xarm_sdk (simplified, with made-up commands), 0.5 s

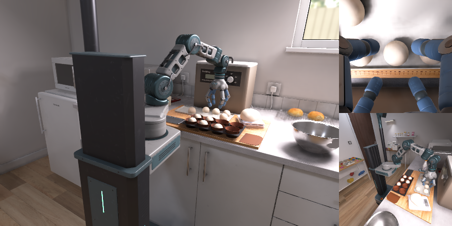R 640 -124 934, 0 0 -100, 75 66 0, 68, tips 0 -44 157, 44 0 158, 0 43 157, -43 0 157. Base. Camera -632 -446 1281, 85 43 -31, 46 -89 2
arm.set_servo_cartesian([640.1, -123.8, 933.9, -179.9, 0.0, 131.0])
arm.set_gripper_position(360)
arm.move_thumb(0.0, -43.5, 157.5)
arm.move_index(43.6, 0.0, 157.7)
arm.move_middle(0.0, 43.3, 157.4)
arm.move_ring(-43.2, 0.0, 157.0)
base.move(0.0, 0.0, 0.0)

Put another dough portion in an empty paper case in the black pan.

arm.set_servo_cartesian([640.8, -123.7, 901.1, -180.0, 0.0, 131.0])
arm.set_gripper_position(262)
arm.move_thumb(0.0, -33.7, 157.5)
arm.move_index(32.2, 0.0, 157.7)
arm.move_middle(0.0, 33.8, 157.4)
arm.move_ring(-33.7, 0.0, 157.7)
